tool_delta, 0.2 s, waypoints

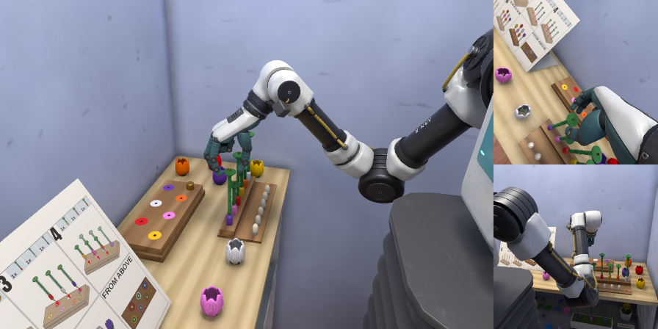R -28 411 739, 0 100 0, -98 0 -19, 34, tips 15 23 125, 24 72 125, 6 72 125, -10 40 66, -22 39 60. Base. Camera 597, 1 48 88, 100 -3 0

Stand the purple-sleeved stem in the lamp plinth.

R500500504500500500492t500505500i500496500m500495500r500500499l500500499 B500500500
